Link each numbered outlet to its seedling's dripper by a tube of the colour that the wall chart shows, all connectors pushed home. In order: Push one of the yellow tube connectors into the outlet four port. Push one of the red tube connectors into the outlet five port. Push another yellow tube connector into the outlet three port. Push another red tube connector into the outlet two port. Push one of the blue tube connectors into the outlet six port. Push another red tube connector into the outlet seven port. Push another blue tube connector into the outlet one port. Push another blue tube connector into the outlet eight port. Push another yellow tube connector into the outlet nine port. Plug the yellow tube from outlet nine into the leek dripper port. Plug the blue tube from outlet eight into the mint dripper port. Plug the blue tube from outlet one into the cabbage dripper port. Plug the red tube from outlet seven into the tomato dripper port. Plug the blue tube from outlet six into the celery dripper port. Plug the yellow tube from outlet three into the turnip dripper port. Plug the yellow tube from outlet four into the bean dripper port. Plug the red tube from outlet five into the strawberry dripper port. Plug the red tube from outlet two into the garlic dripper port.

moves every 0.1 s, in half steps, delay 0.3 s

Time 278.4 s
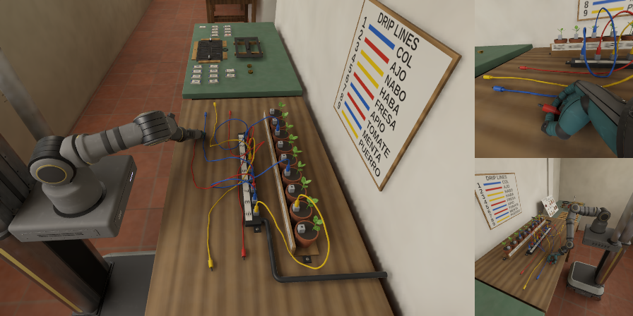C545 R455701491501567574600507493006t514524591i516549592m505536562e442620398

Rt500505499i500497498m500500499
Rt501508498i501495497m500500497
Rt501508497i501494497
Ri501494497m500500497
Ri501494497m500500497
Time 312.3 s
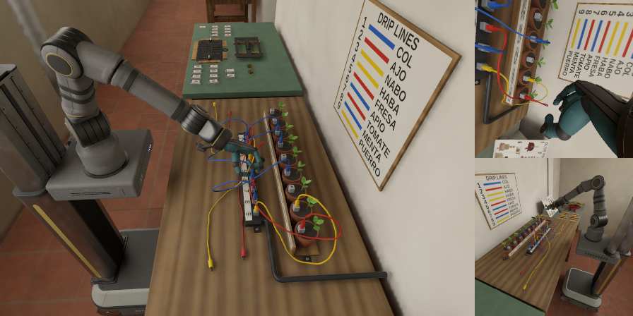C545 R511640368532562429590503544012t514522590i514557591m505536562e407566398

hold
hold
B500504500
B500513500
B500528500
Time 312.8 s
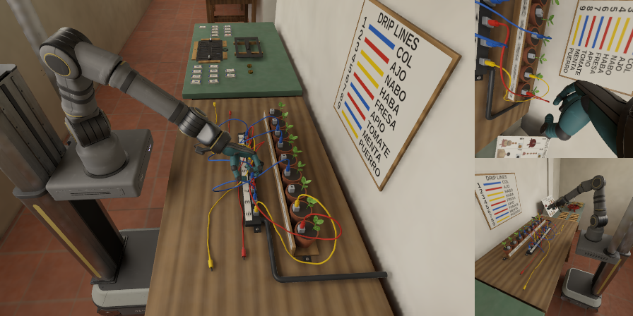C545 R511640367532562428590503543012t514522590i514557591m505536562e407566398

B500542500
B500553500
B500559500
B500563500
B500562500
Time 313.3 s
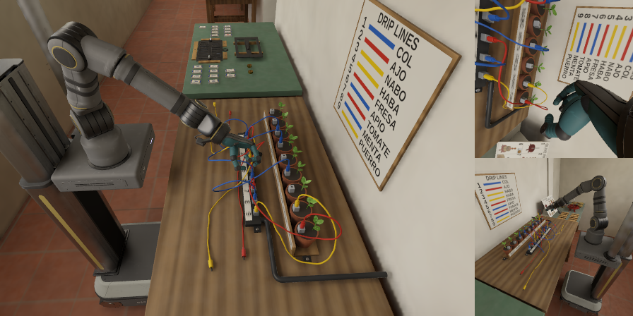C545 R510640383532562428590503543012t514522590i514557591m505536562e406566414

B500556500
B500547500
B500535500
B500521500
hold
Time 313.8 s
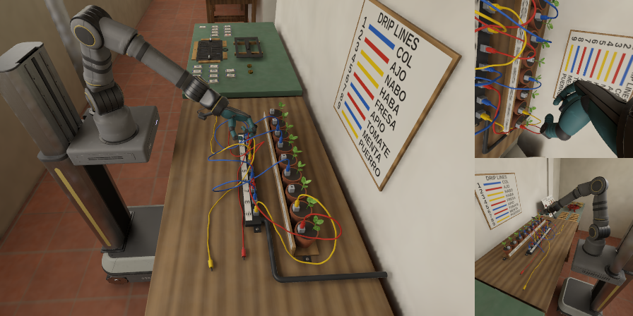C545 R508640413532562428590503543012t514522590i514557591m505536562e405566443

hold
hold
hold
hold
hold
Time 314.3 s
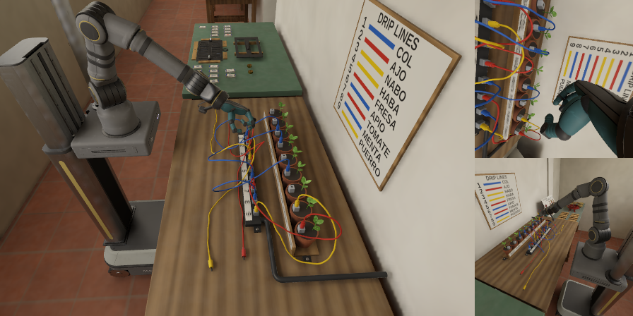C545 R508640418532562428590503543012t514522590i514557591m505536562e405566448

hold
R493504478
R486508452500502500500
R474514417501506502500
R467518395501508502500
R462520380501508502500
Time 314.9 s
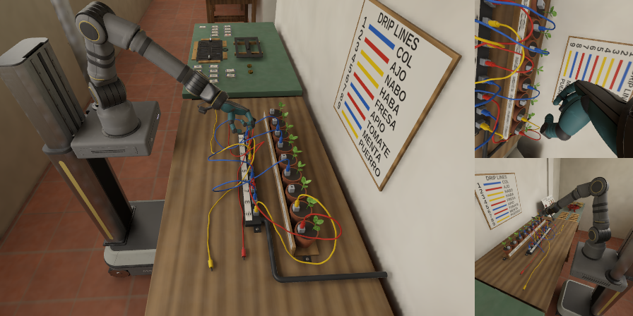C545 R507640415531562428590503542012t514522590i514557591m505536562e404566447

R460522372501510502500
R459524370501510502500
R459526370499512503500
R459530370499512503500
R460534372499512503500
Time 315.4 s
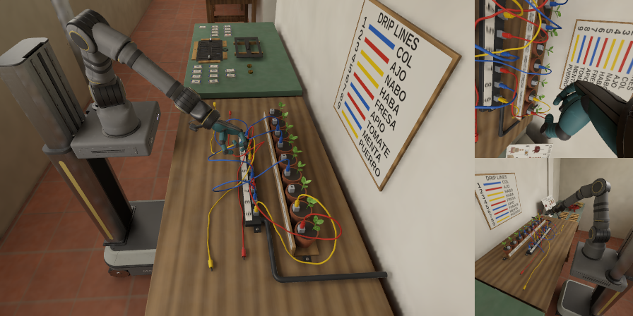C545 R500644391526563427593504537012t514522590i514557591m505536562e402569436

R461542374501510502500
R460550376501510502500
R463560381501510502500
R465570387498510501500
R467580395498510501500
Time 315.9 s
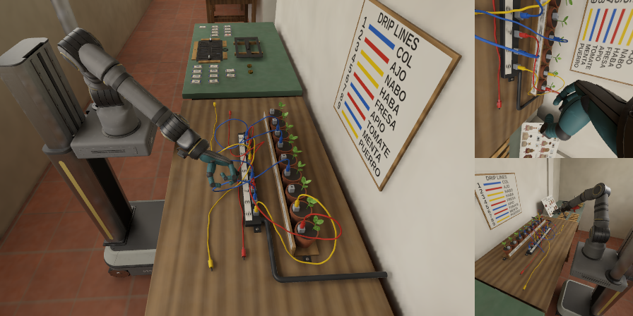C545 R491652364519564426595506529012t514522590i514557591m505536562e399578421

R469590401498510501500
R474594410501508502500
R478594419501506502500
R486582436
R495564454
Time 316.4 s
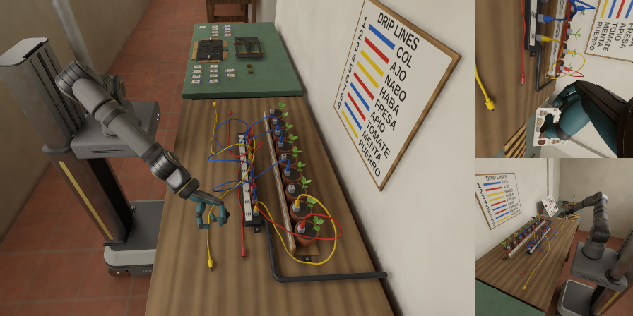C545 R483671340513564425597507522012t514522590i514557591m505536562e398594407

R500538474
hold
R502504499
hold
hold
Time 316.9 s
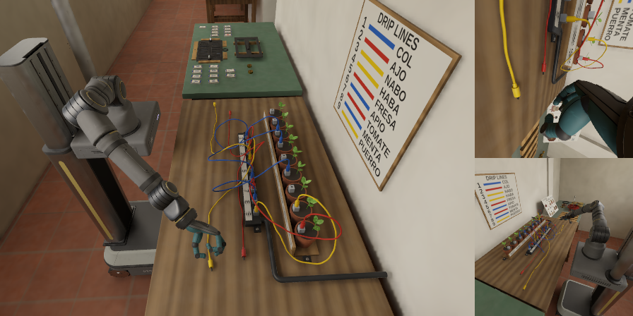C545 R482682332512565425597507521012t514522590i514557591m505536562e399607402

hold
hold
R504498502
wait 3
R499516506
R497534511
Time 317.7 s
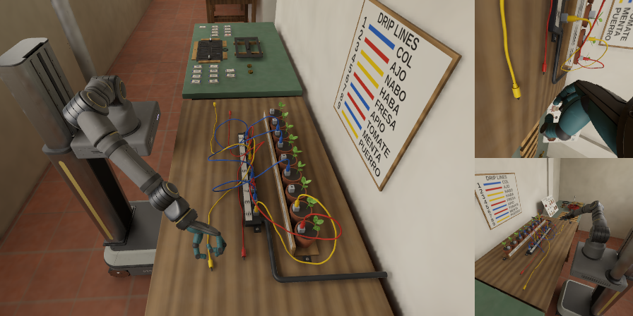C545 R483682332512564424597507521012t514522590i514557591m505536562e399607402

R495556518
R496570519500498500500
R496574517
R497570511
R499556506
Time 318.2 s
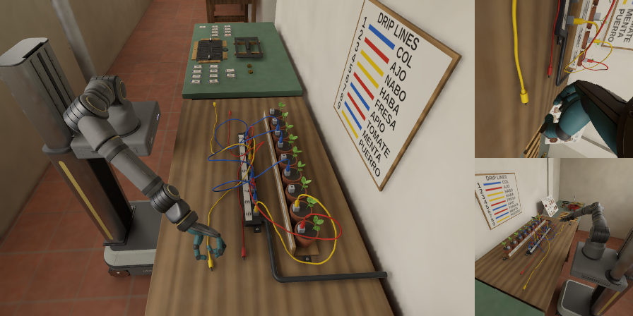C545 R482689334512565425597507521012t514522590i514557591m505536562e398612400

R498542504
hold
R501510502
hold
hold
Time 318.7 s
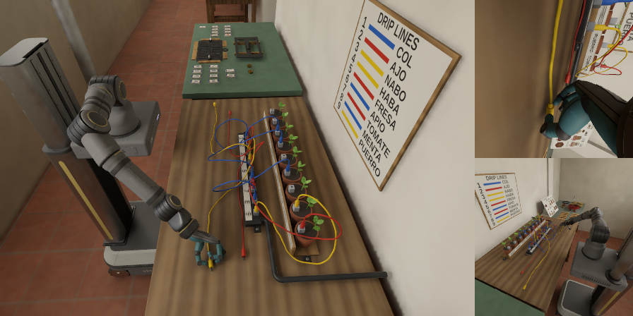C545 R481701335512564425597507522012t514522590i514557591m505536562e397621398

hold
Rt500505500i500496500
R501504502
Ri500496500
Ri500496500
Rt500502500i500495500
hold
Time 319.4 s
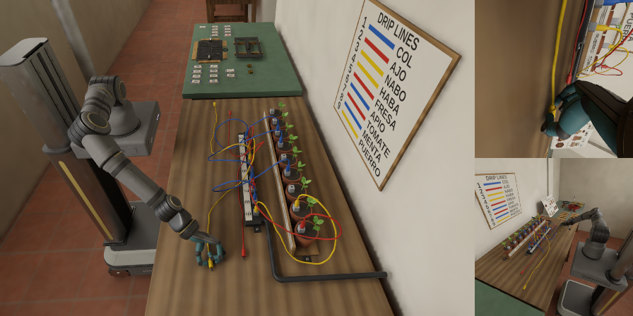C545 R482701335513564425597507522007t514526590i515554591m505536562e397621398

Rt500502500i500495500
hold
Rt500499499i500499499
Rt501501498i501497498m500500499
Rt501504497i501495497m500500497
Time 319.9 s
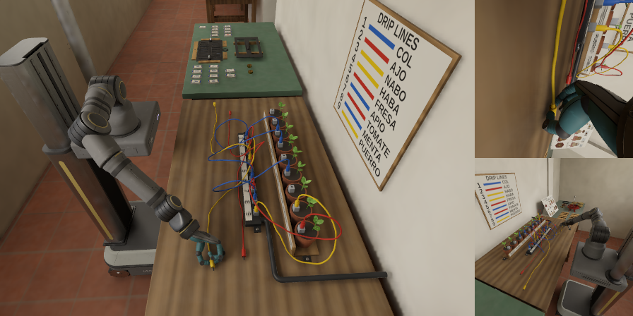C545 R482701336513564425597507522003t514528591i515551592m505536562e397621398

hold
Rt500504499i501495499m500500497
Rm500500497
Ri501494498
Rt501505499m500500497
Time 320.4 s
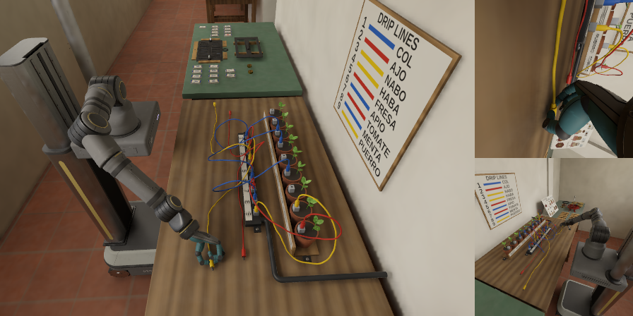C545 R481701336513564425597507522003t515528589i515550590m505537560e397621398

hold
Rm500500497
R499500498t500506497i501493497
R500482500t501510495i502489495m500501498
R498458504
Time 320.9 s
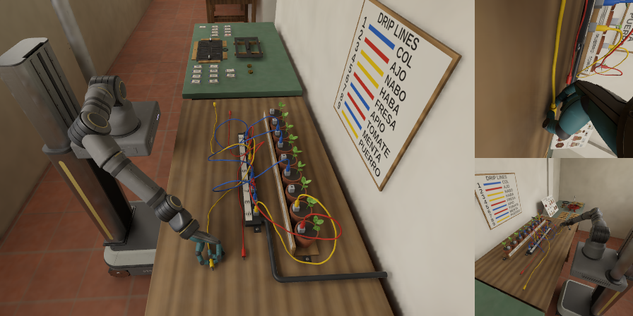C545 R482701336513564425597507522002t515528590i515550591m505537556e397621398

R493424519502500499500t501509496i502490495m500501499
R485404536506502499500t500505498i501494497
R475394558514506496500t500504498
R467394575525510494500t500506498
R462398590533514493500t501507497i502493496
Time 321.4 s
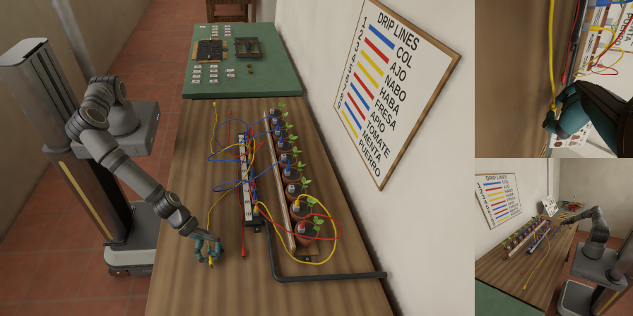C545 R481693337513565425597506522003t515528590i515550592m505538553e395611400

R459404597538516493500t501508496i502492495
R459410601542516492500t501509496i502490495
R462414604544518491500t501510495i501490494
R465420607546518490500t501511495i501489494
R472426610546518490500
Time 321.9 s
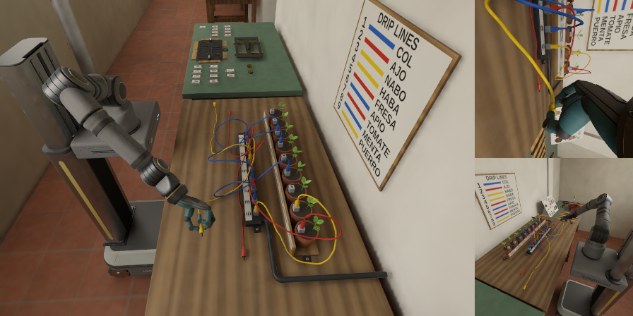C545 R473670356510579440599497513003t515528590i516549592m505538553e388586412

R476436612546516490500e476436590
R481444613546516490500e482444592
R488454616546516490500e488452590
R498460617546518490500e492462585
R516468615547518492500
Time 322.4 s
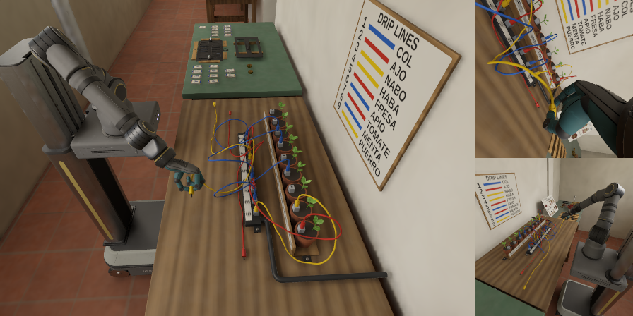C545 R466656377511593464599489500003t515528590i515549592m505538553e381570430

R538474609549518491500
R563480597547516489500
R584484584547516489500
R600486569545516488500
R612490557546518490500
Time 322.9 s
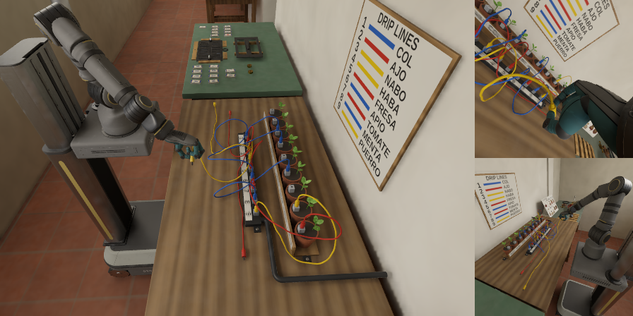C545 R469649402514599494597485482003t514528590i515549592m505538553e383564444

R620496545545518488500
R626500539546518490500
R632502533543518490500
R635504531543518490500
R638508529541518491500
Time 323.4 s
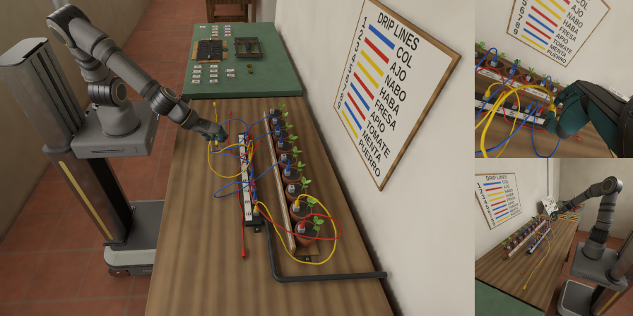C545 R490647416523594524593486465003t514528590i515549592m505538553e394568436

R638514529540516489500
R638520529537516491500
R634528529534516490500
R626546527525512491500
R612568524517508494500
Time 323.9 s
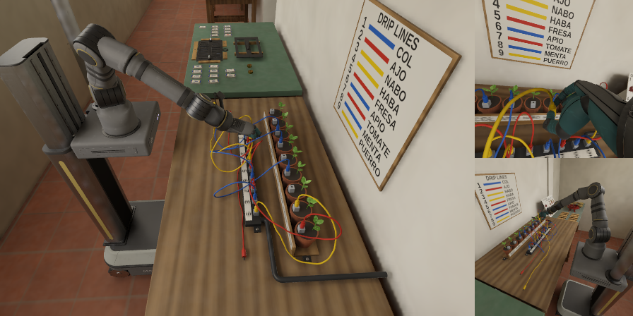C545 R519648424533581548587494451003t514528590i515549592m505538553e414579428

R589588517
R562596513
R535586507
R514566500
R505540497499502498500t502509495i502490494
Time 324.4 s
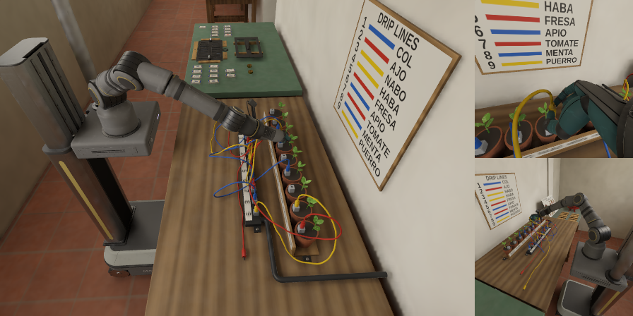C545 R543660430538572558584499446003t514528590i515549592m505538553e433597427

Rt501505497i501494496
Rt501504498i501495497
hold
hold
hold
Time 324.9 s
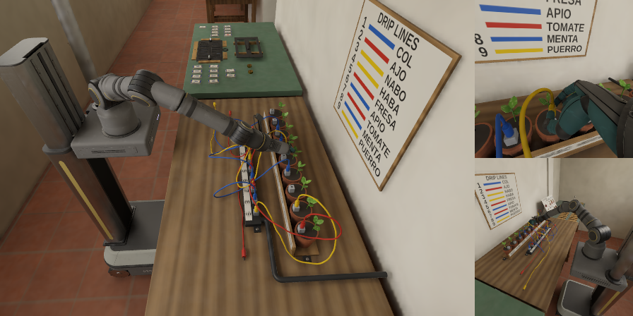C545 R546671430539572558584498445003t515528590i515549592m505538553e435604425

hold
R499500498
hold
R497500499
hold
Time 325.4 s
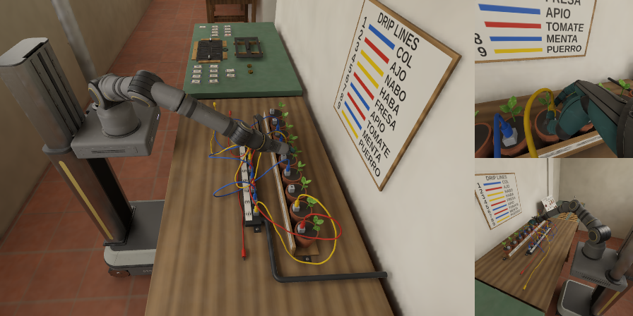C545 R546671430539572557583498445003t515528590i516549592m505538553e435604425

hold
hold
R501506502497500502500
R501512502493500504500
R500516500
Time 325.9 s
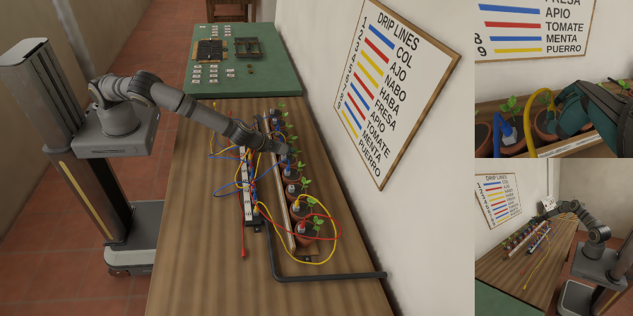C545 R545671430540572557583498445003t515528590i516549592m505538553e435604425

R499514498
R497512499
R500510500
R500510500
Rt501505498
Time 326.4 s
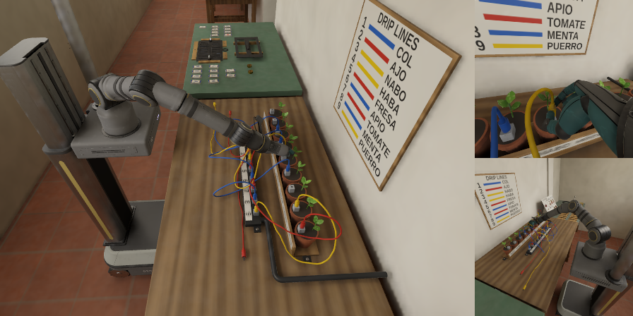C545 R545673430538574555583498445003t515528590i516549591m505538553e436605426

Rt501507498i501494497
Rt500508497i501492496
Rt500509496i501491495
Rt501510496i502490495
R499502503499500498500t500511495i502489494
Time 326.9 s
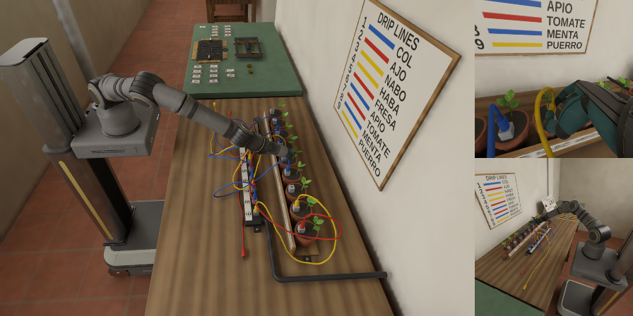C545 R545674430538574555583498445003t516528590i515549591m505538553e436605426

R499496503497500495500
R499492503496500493500t500511495
R498488501
R498488501t501508497i502492496
R500490500t500504498i501495497
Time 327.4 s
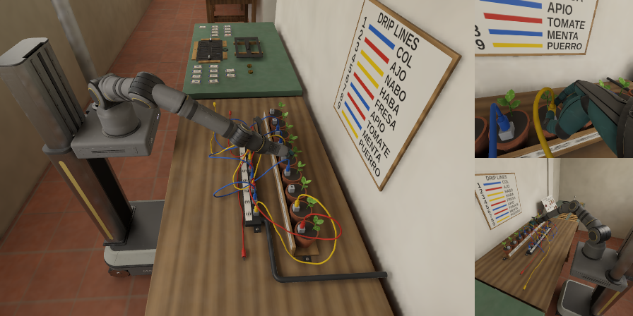C545 R545674430540574554583495445003t515528590i515549591m505538553e435606424

hold
hold
hold
R502500499498492504500
R503502498497484507500
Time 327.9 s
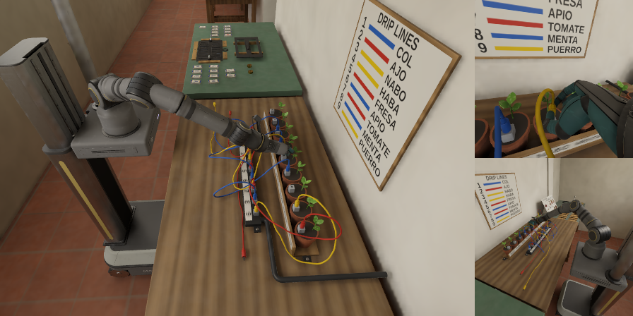C545 R545672430541574554583494445003t515527590i515549591m505538553e434605424

R506502499496478509500
R506504499496478509500
R504506500497484507500
R502508499
R499510498
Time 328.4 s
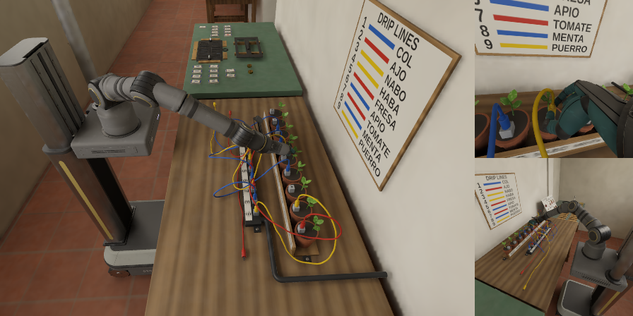C545 R546673430532576556589497454003t515527590i515549591m505538553e437606427

R500512500t501506498
Rt501507498i501494497
Rt500508497i501493496
Rt500509497i501492496
Rt500510496i502491495
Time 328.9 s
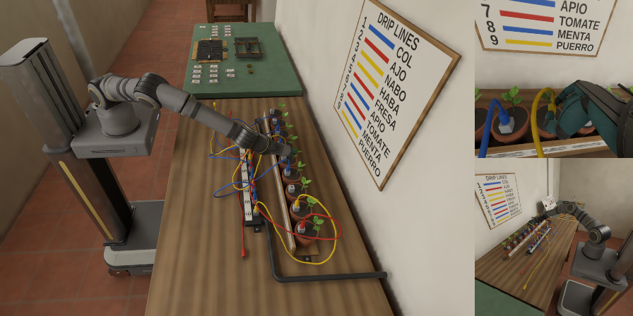C545 R546674430529577557590498457003t516527590i515549591m505538553e438608428

Rt500511495i502490494
hold
hold
R500500500501500502500
R500496500
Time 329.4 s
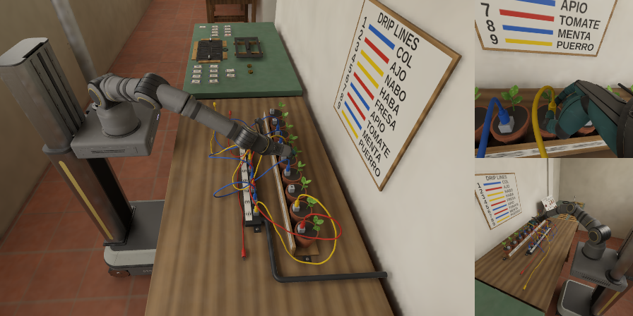C545 R546674430529577556590498457003t516528590i515549591m505538553e438608428

R500492500
R501488502t500509496i502491495
Rt500506498i501494497
R500494500t500505499i501495498
Rt500505498
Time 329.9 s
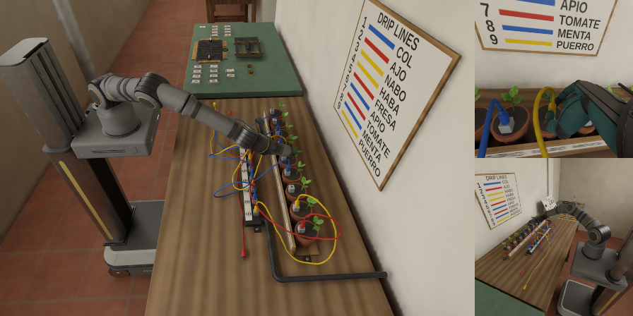C545 R546673430528577557590499457003t515528590i516549591m505538553e438607428

hold
R500498500
hold
R500498500498506501500
R498500501498516501500
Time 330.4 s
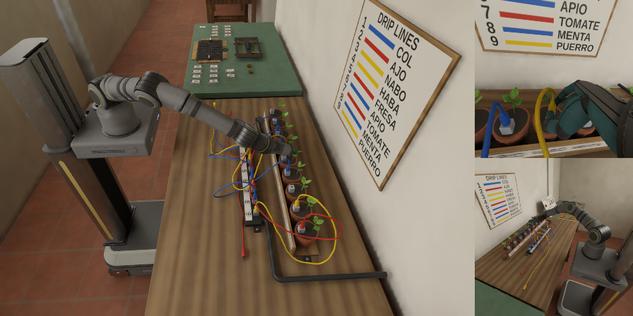C545 R546673430528577557590499457003t515528590i516549592m505538553e438607428

R497500502498526501500
R494502501497532499500
R494502501496534500500
R495502503496534500500
R495504503496528500500
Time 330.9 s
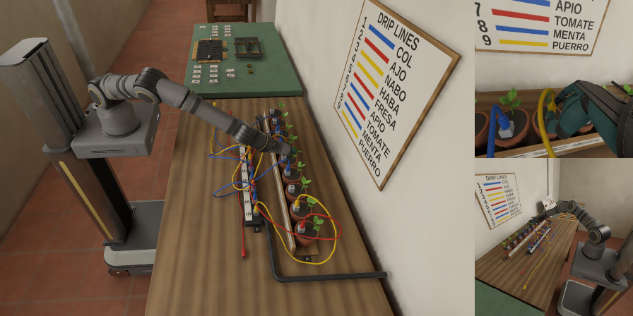C545 R546673430534578552585498447003t515528590i516549592m505538553e438603430

R497506502
R497510499
R500512500
hold
R500506500i501494497
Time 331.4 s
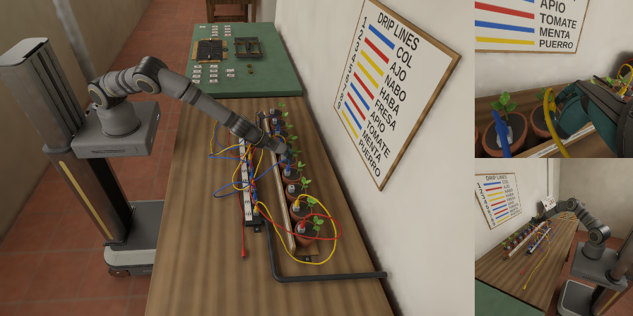C545 R545674430543579544574497433003t515528590i516549592m505538553e438599434

Rt501506497i501493496
Rt501507497i501492496
Rt501509496i501491495
Rt501510496i501490495
Rt501511495i502489494
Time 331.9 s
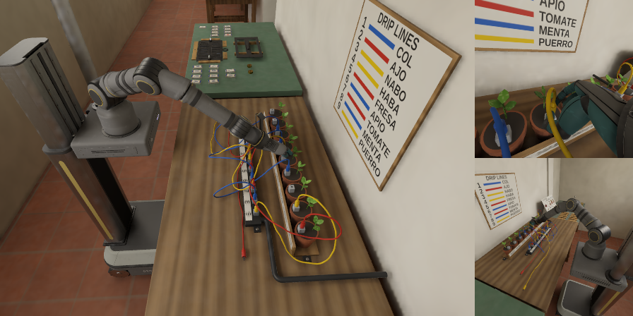C545 R545675430543579544574497433003t515528590i516549591m505538553e438599434

R501504502501488502500
R500502500501476502500
R503500498500466500500
R504500495500464500500
R504500495500474500500
